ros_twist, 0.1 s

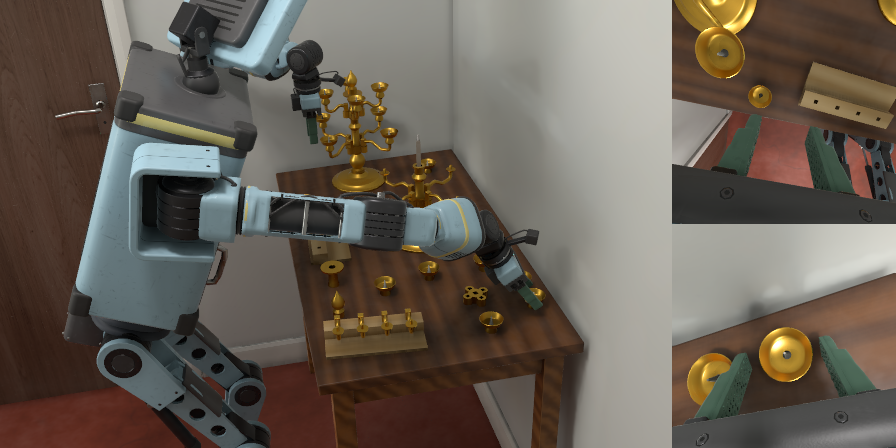R 730 -124 34, 57 -5 -82, -10 -100 0, 68. L 338 419 232, 0 0 -100, 0 -100 0, 45. Base. Camera 178 -1474 1055, 9 86 -50, 99 -15 -8

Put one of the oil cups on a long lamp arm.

right_twist: {linear: {x: 0.005, y: -0.008, z: -0.002}, angular: {x: 0.00, y: 0.00, z: 0.00}}
right_gripper: {position: 0.068}
left_twist: {linear: {x: 0.000, y: 0.000, z: 0.000}, angular: {x: 0.00, y: 0.00, z: 0.00}}
left_gripper: {position: 0.045}
cmd_vel: {linear: {x: 0.000, y: 0.000}, angular: {z: 0.00}}
